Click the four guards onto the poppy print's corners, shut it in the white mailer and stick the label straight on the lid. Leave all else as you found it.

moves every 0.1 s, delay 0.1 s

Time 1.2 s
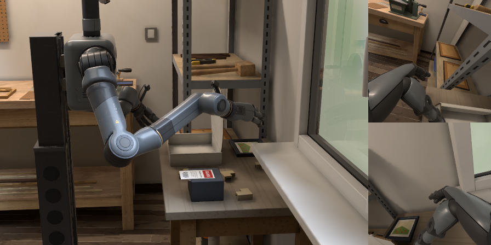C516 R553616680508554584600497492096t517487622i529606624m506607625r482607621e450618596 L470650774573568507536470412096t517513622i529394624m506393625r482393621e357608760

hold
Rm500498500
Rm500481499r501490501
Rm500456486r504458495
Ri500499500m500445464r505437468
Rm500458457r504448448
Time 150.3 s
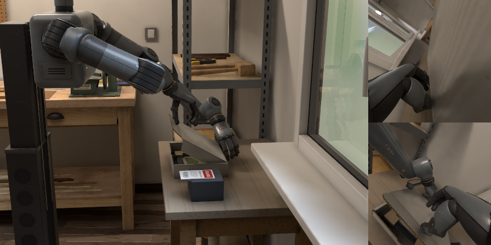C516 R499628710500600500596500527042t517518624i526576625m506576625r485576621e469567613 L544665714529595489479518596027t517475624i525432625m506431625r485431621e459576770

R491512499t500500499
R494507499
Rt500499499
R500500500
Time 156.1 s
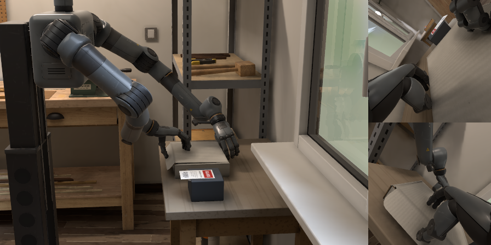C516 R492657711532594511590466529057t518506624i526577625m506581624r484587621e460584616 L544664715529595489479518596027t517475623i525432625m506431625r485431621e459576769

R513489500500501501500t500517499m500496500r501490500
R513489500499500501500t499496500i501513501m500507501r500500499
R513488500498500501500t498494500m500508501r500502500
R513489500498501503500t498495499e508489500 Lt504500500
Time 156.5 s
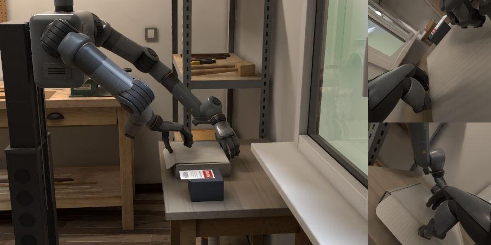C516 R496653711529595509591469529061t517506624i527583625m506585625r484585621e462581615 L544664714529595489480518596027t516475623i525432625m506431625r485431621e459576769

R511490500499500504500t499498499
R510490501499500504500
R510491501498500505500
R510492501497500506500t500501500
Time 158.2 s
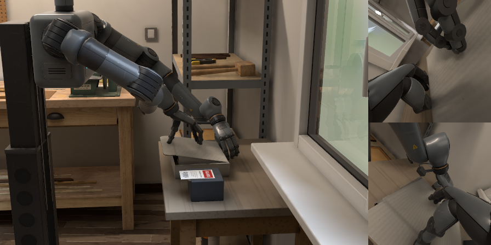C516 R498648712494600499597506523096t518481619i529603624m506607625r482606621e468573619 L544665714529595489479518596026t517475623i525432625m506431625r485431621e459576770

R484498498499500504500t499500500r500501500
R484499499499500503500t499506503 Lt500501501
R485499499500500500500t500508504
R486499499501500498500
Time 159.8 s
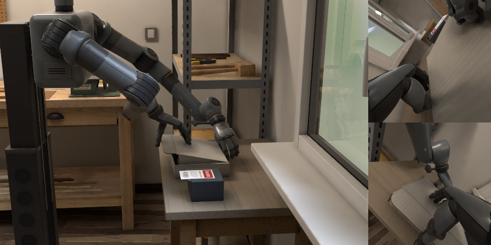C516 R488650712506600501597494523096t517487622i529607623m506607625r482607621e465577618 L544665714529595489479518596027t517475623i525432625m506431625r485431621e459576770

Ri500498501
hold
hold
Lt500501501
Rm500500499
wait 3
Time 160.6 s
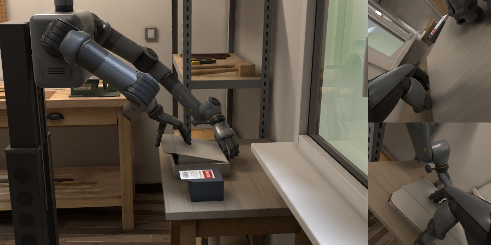C516 R488650712506600501597494523096t517487622i529606623m506607625r482607621e465577618 L544665714529595489479518596028t517476624i525432625m506431625r485431621e459576770

Rm500500501
hold
Lt500499500
hold
hold
Lt500499499
hold
hold
hold
hold
Lt501501500
hold
hold
hold
hold
Lt500501501
hold
Rm500499499
hold
hold
Lt500499500
Rm500500501
hold
hold
hold
Rm500501500
Lt501500499
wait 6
Rm500499500
Lt500500501
hold
hold
hold
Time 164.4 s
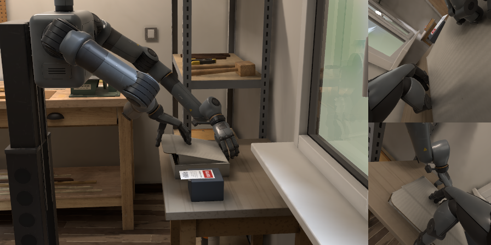C516 R488650712506600501597494523096t517487622i529606623m506607624r482607621e465577618 L544665714529595489479518596027t517475623i525432625m506431625r485431621e459576770

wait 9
Lt500500499
hold
hold
Lt500501500
hold
hold
hold
hold
hold
hold
hold
hold
Lt500500501
hold
hold
hold
hold
hold
hold
hold
Rm500499501
hold
Lt501500500
R503500500500500501500 Lt501500499
R505501500500500502500
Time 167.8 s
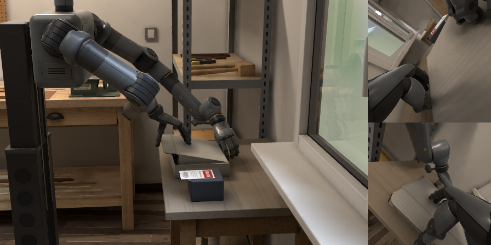C516 R488650712506600501597494523096t517487622i529606623m506607625r482607621e465577618 L544665714529595489479518596027t517475624i525432625m506431625r485431621e459576770

R506501499
R506500499500500500500m500500499
R506499500500500497500
R506499500501500495500
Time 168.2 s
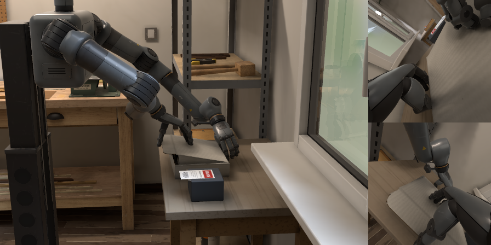C516 R490650711505600501597495523096t517484621i529606623m506606625r482607621e465577618 L544665714529595489479518596027t517475623i525432625m506431625r485431621e459576770

R505499500502500494500t499505502m500501500
R506498500502500494500
R507498500501500494500t500509503
R507499500501500494500t500512504 Lt502500501
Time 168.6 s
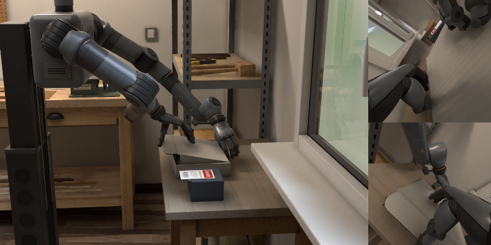C516 R492649712513599503596487523096t517479619i529606623m506607625r482607621e465577617 L544665714529595489479518596027t516475623i525432625m506431625r485431621e459576769

R507500500502500494500t500514505e501499501
R507499500502500495500t500515506
R506499500t500514505 Li500500499
Rt500513504 Lt503499500
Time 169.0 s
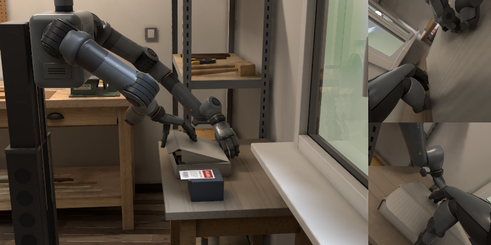C516 R494648712520598505595480523096t517485621i529606623m506607625r482607621e465577617 L544665715529595489479518596028t516476624i525432625m506431625r485431621e459576770

hold
Lt503498500i500499500
hold
Rt501508502
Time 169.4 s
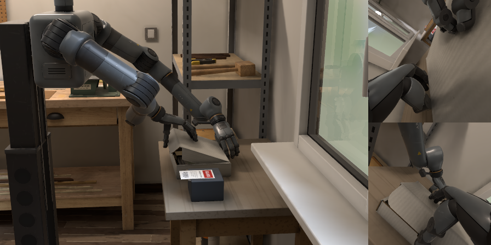C516 R495648712520598505595479523096t516489623i529606623m506607625r482607621e465577617 L544665715529595489479518596027t516475624i525432624m506431625r485431621e459576770

Rt501505501m500496500r500496500 Lt503499500
R505500500500500499500t500501500m500491500r501491500
R507500499500499498500t500506501i500499500m500499500r500495500 Li500499501
R506499499501499496500t500523505i499492503m500499501
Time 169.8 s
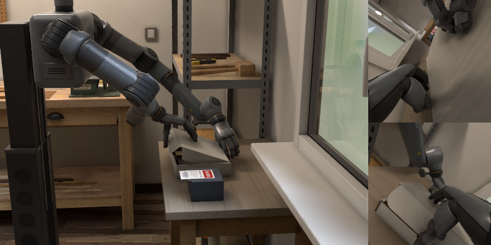C516 R496648712521598505595478524096t517486621i529606624m506603624r483600621e465577617 L544665715529595489479518596027t517475624i526431624m506431625r485431621e459576770

R505499499501500494500t500539505i499485504m500498501
R504500499501500494500t501542503i499481504m500491501
R504501499501499495500t502531501i499479504m500489501 Li500501500
R503503499501499497500t503524498i498477504m500488501r500498499
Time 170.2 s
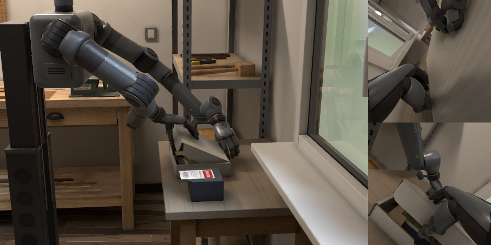C516 R498647712531595508592468524073t516512626i529602625m506601625r483601622e465578617 L544665714529595489479518596027t517475624i526431625m506431625r485431621e459576769

R502503499501499498500t503519497m500489500
R502502498t502517497i499479503m500491500r500497500
R501501498499499502500t502525493i498474501m500477497r500496500
R501500497t503529489i497465495m500477497r501491500
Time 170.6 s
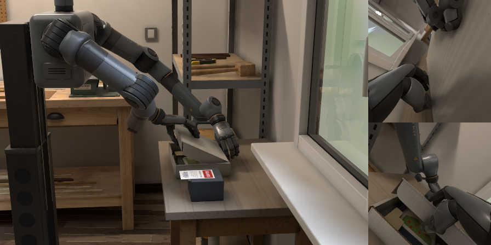C516 R499646712535593510590464525056t517521625i528594627m506592625r483598621e465578616 L544665714529595489479518596027t518475624i525431625m506431625r485431621e459576770

R500500497r501486500 Lt501500499
R500498499498499505500t502519492i498476494r501484500 Lt499500500
R499498500498498507500t501514495m500490499r502483500 Lt498501500
R499499499t500505500i499486498m500493500r501488500
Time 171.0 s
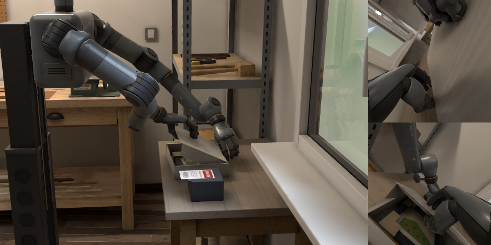C516 R500645711532594510590467527026t518537619i527579625m506579624r485579621e465576615 L544665714529595489479518596027t518475624i525431625m506431625r485431621e459576770

R498500499t499499502i500490499m500495501
R498501499499499502500t499496502i500492499m500496500e503495499
R498501498499498501500t499496501i500494499m500497500
R498500498500498500500t499497501i500496500
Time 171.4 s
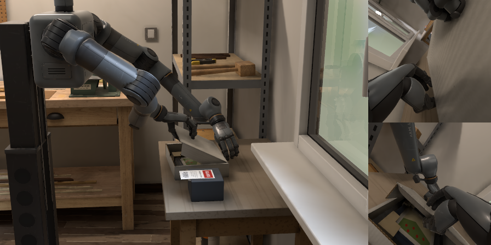C516 R499644711531594510590467528033t517529623i526578625m506579625r485573621e466575614 L544665714529595489479518596027t517475624i525431625m506431625r485431621e459577770

R498499498501499499500t498498500i500497500m500499500
R498499498501499498500t499499500i500498500
R499499498501499498500t499499500
R499499499500499498500i500498500
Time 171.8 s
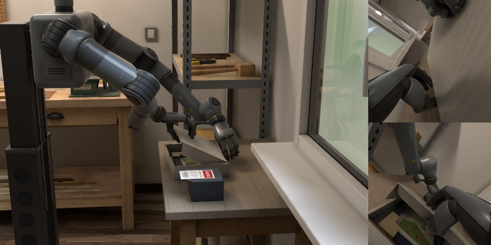C516 R499644710534593512589464529039t517523623i526579625m506578625r485573621e465575613 L544665714529595489479518596027t517475624i525431625m506431625r485431621e459576770

R500499499t499500500
Ri500498500m500501500
Rm500499500
hold
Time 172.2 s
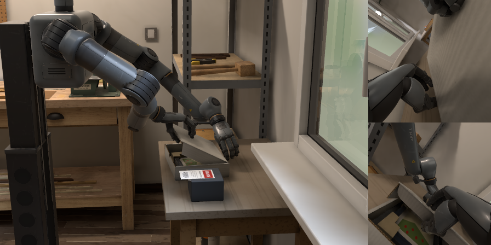C516 R499644710535593511588463529041t517521624i526579625m506578625r485573621e466575613 L544665714529595489479518596027t517475624i525431625m506431625r485431621e459576770

Ri500498500
Rt500502500m500501500
hold
R498501498501500498500m500500499
R494503495502500496500m500499500
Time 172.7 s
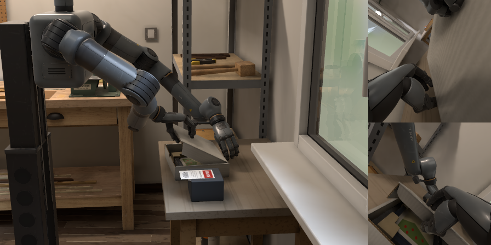C516 R499644710535593512588463529042t517520624i526579625m506579625r485573621e465575613 L544665714529595489479518596027t517475624i525431625m506431625r485431621e459576770

R491504494502500495500
R490505494501500496500m500500501
R490507495501499497500
R491508498501499498500
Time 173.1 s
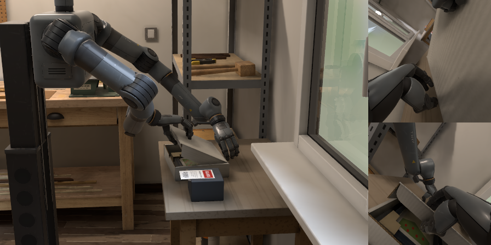C516 R495645708541590514585456528043t517520624i527580625m506579625r485573621e463578611 L544665714529595489479518596027t517475624i525431625m506431625r485431621e459576770

R492509499m500499499
R493509499500500500500e498504503
R495506500e500501503
hold
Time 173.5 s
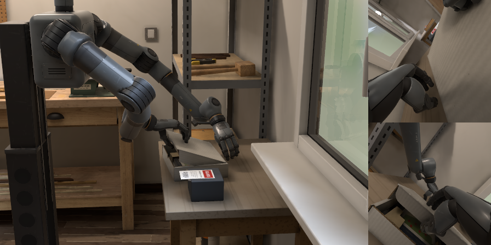C516 R492649707543589514585455528044t517519624i527580625m506580625r485574621e462580612 L544665714529595489479518596027t517475624i525431625m506431625r485431621e459576770

R499500500500500500500
hold
hold
R499501500t500501500i500499500m500499500r500499500
R498501499t500499500i500501500m500501500r500501500
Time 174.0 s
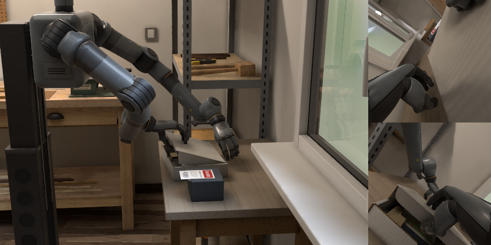C516 R492649707543589514584455528045t517519624i527580625m506580625r485574621e462580612 L544665714529595489479518596027t517475624i525431625m506431625r485431621e459576770

R497501499
R497501499t500499500i500501500m500502500r500502500
R497502499t500499500i500501500m500502500r500502500
Rt500498500i500503500m500503500r500503500
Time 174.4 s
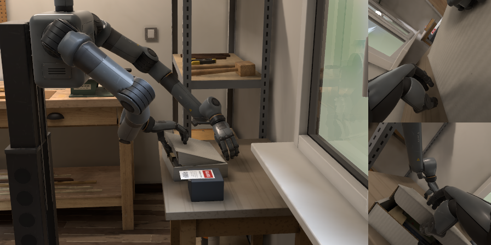C516 R491650707543589514584455528051t517516624i527583625m506582625r485576621e462580612 L544665714529595489479518596027t517475624i525431625m506431625r485431621e459576770

R499501499t500493499i500504500m500505500r499508500
Rt499494499m500504500
Rm500501500r500504500
Rt499500500i500498500m500497500
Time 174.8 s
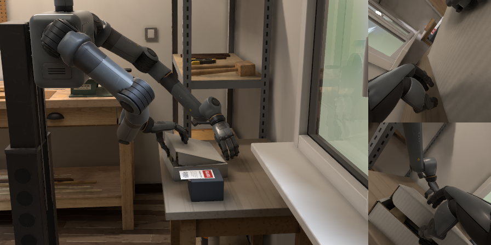C516 R490650707543589514585455528063t517508624i527587625m506587625r484584621e461581612 L544665714529595489479518596027t517475624i525431625m506431625r485431621e459576770

Rt500501500m500496500
Rt500501500
Ri500497500m500496500r500497500
R501500500500500501500
R502500500499500502500m500500499
R502501501499500503500t500501500i500497500m500501500
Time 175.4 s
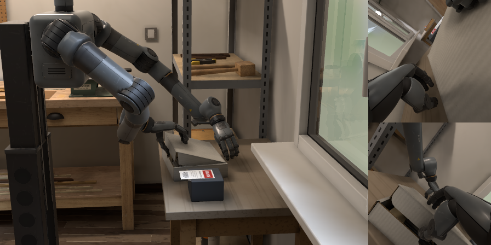C516 R491650707542590514585456528060t517507624i527584625m506582625r484581621e462580612 L544665714529595489479518596027t517475624i525431625m506431625r485431621e459576770

R501502501499500503500t500501500i500501500m500499500r500499500
R500503500499500504500t500508500i500498500m500497500r500497500
R500504500498500505500
R500504500497500506500t500508500
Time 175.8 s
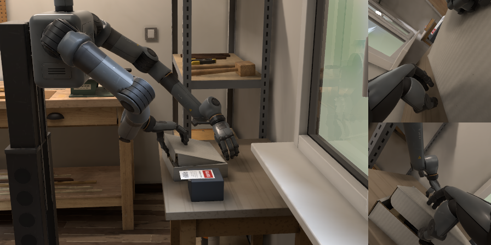C516 R491651707537592513587461529059t517508624i527583625m506583625r485579621e462580612 L544665714529595489479518596027t517475624i525431625m506431625r485431621e459576770

R499503500497500507500t500507500i500497500m500496500r500498500
R499503500498500507500
R500503500498500507500m500495500e504495501
R500502500t500507499i500497499r500498500
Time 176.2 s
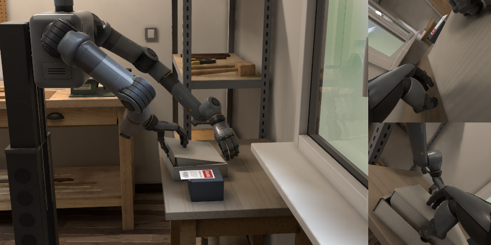C516 R490653707528596509591471530055t517511624i527581625m506582625r485577621e463579612 L544665714529595489479518596027t517475624i525431625m506431625r485431621e459577770

Rt500509499i500496499m500494499
Rt500510499i500496499
Rt500512499i500495500m500493499r500498500
Rr500499500
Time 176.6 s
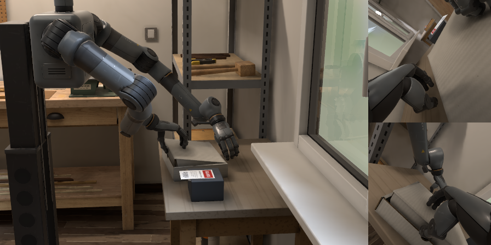C516 R490653707526596509591472530052t517512623i527579624m506581624r485575621e463578612 L544665714529595489479518596027t517475624i525431625m506431625r485431621e459576770

R499501499499500503500t500505500i500500501m500499500r500504500
R498501499498500505500t500494500i501508500m500507500r499513500
R497502498498500506500t500487500i501513500m500512500r499515500
R497503498498500506500t500487500i501513500m500512500r499514499
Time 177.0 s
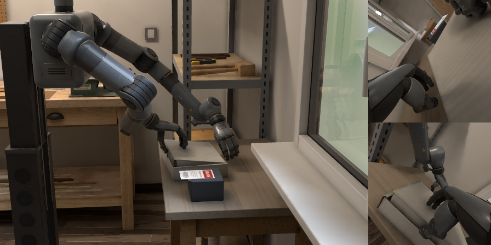C516 R489653706521598507593478531062t517508624i527586625m506587624r484586622e463578611 L544665714529595489479518596027t517475624i525431625m506431625r485431621e459576770

R497505499498500505500i501507500m500509500
R496506499498500503500t500497500i500502500m500506500
R496508499r500501500
R496509498i500499500m500501500
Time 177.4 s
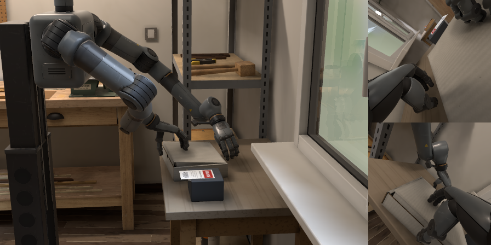C516 R487656706516599505593483531079t517500624i528594625m506596624r483593621e463578612 L544665714529595489479518596027t517475624i525431625m506431625r485431621e459576770

R496509498501500500500
R497509499501500499500i500498500m500498500
R498508499m500496501e499502502
R499506499m500495501e500500502
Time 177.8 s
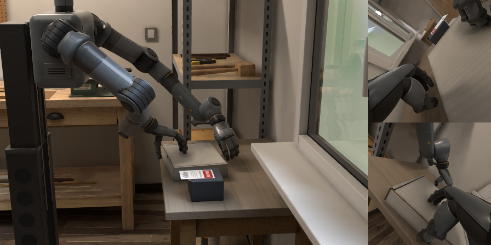C516 R486659705518598506593481531079t517500624i528593625m506598624r483593621e462580612 L544665714529595489479518596027t517475624i525431625m506431625r485431621e459576770

R500504500500500500500i500498500m500494501e500500501
hold
Rm500493501
hold
Rm500492501
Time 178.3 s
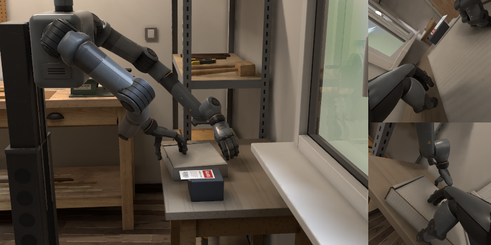C516 R486659705519598506593480531078t517500624i528592625m506596625r483593621e462580612 L544665714529595489479518596027t517475624i525431625m506431625r485431621e459576770

Ri500501500m500492500
R498500499t500503500i500497500m500494500r500496500 L501498500
R496489496500500500500t500508500i499491500m500490500r501491500 L502491501
R496477489500502497500t500511500i499488500m500488500r501488500 L503483501
R497474472499504494500t500511500i499488500m500488500r501488500e500489477 L502475503500499500500
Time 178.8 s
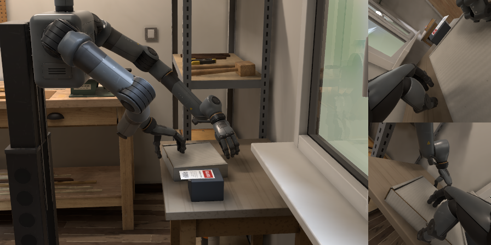C516 R485654703521598506593478530062t517507624i527584625m506587625r484585621e462579609 L545661715529595489479518596027t517475624i525431625m506431625r485431621e460574772

R498479455499506491500t500510500i499488500m500488500r501488500e496487468 L498470506498497501500
R499484445499508488500t500510500i499490500m500488500r501489500e490489464 L484475514495492502500
R500487441499509487500t500509500i499495500m500495500r500495500e486490464 L471481520492487503500
R500489441498509487500t500508500i500497500m500495500r500496500e485489465 L463487524491485504500
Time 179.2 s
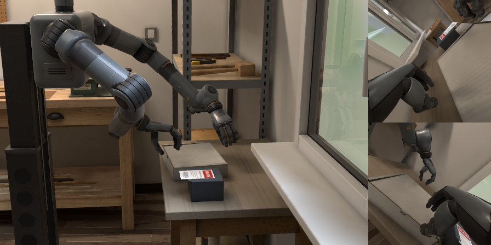C516 R485647684535594502591466522039t517517624i526572625m506574625r485573621e460575598 L540651719528595487470522593027t517475624i525431625m506431625r485431621e457568781

R500489441498509487500t500501500i500497500m500498500e483488466 L461489525491484504500
R501489441498509487500t500505499i500494499m500496500e482487469 L461491524491484504500
R501489442498508487500t500501500i500499500m500499500e481486471 L463492523491485504500
R501490444498508487500i500502500e481486474 L468493520492487504500
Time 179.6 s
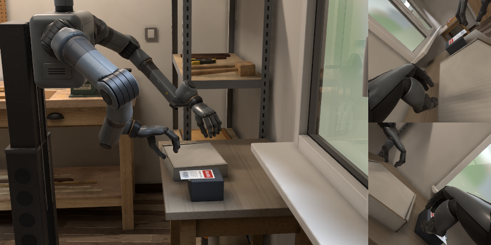C516 R485641655554584493584447510028t517524623i525567624m506570625r485570621e450567580 L522646731526594480445532577027t517475624i525431625m506431625r485431621e432566801

R501491450499508489500e477490475 L473494517493489503500
R501494463499506492500e477496480 L480496513494492502500
R500496476499504494500 L487499509496495501500
R500498488 L494500505499497501500
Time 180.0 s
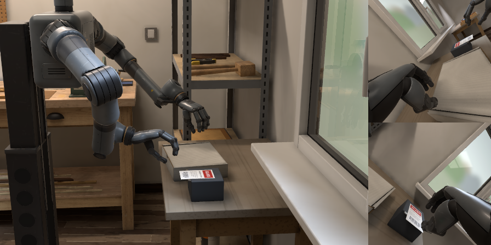C516 R485637637564576486577436504031t517523624i526570625m506570625r485570621e441564571 L512644736526593475435536567027t517475624i525431625m506431625r485431621e419567805

hold
hold
hold
R500500500 Li500499500
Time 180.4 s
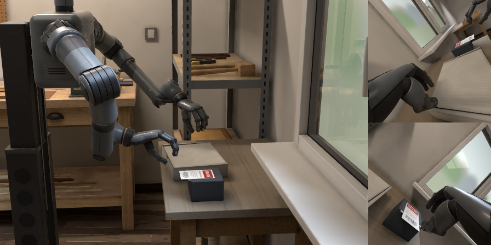C516 R486638637564576486577436504031t517523624i526570625m506570625r485570621e441564571 L512644737525594475434535566027t517475624i525431625m506431625r485431621e418567805

Lt518492500i501490501m500494502r500498500
Lt541475492i503465497m500475504r499484502
Lt549456476i506443484m500445497r497465500
Lt533443461i506446478m500433483r494439485
